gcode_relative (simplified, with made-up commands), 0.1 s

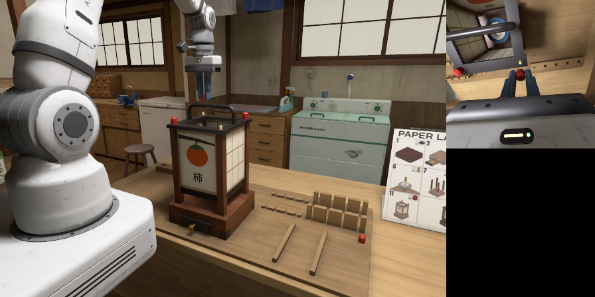R 568 48 383, 0 0 -100, 5 100 0, 17. Base. Camera -166 -444 482, 83 48 -30, 50 -87 -2

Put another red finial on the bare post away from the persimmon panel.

G91 G1 X-1.3 Y-0.1 Z-6.3 A0.0 B0.0 C0.0 S0.0
